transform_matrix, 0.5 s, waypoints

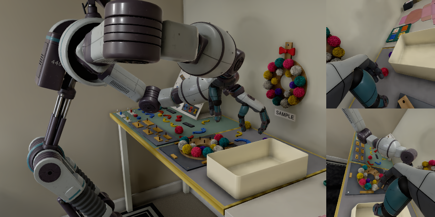R 440 -381 259, 0 0 -100, 50 86 0, 49, tips 21 23 153, 33 93 154, 9 93 154. L 717 -275 107, -1 1 -100, -72 69 2, 51, tips 21 -22 153, 34 -93 155, 9 -94 155. Base. Camera -213 -1273 620, 42 86 -29, 89 -45 -5
right matrix: -0.864 0.503 -0.005 0.440 0.503 0.864 0.003 -0.381 0.005 0.000 -1.000 0.259; gripper: 0.049; thumb: 0.021 0.023 0.153; index: 0.033 0.093 0.154; middle: 0.009 0.093 0.154
left matrix: -0.695 -0.719 -0.009 0.717 -0.719 0.694 0.014 -0.275 -0.004 0.016 -1.000 0.107; gripper: 0.051; thumb: 0.021 -0.022 0.153; index: 0.034 -0.093 0.155; middle: 0.009 -0.094 0.155
base: 0.000 0.000 0.000

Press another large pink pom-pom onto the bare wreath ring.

right matrix: -0.864 0.503 -0.004 0.440 0.503 0.864 0.004 -0.381 0.006 0.001 -1.000 0.259; thumb: 0.022 0.024 0.153; index: 0.033 0.092 0.154; middle: 0.009 0.092 0.154
left matrix: -0.788 -0.616 0.002 0.796 -0.616 0.788 0.005 -0.347 -0.005 0.003 -1.000 0.093; middle: 0.009 -0.093 0.155
